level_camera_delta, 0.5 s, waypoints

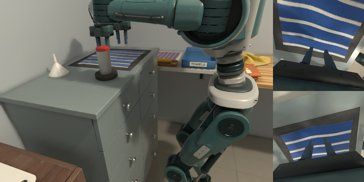R -102 234 1115, 0 100 -1, 94 0 -35, 36. L -184 228 907, -2 100 -1, 93 1 -36, 36. Base. Camera 1251, -3 47 88, 100 6 0

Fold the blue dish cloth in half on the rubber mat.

R502550503500500500500 L499558501500500500500 B500500500
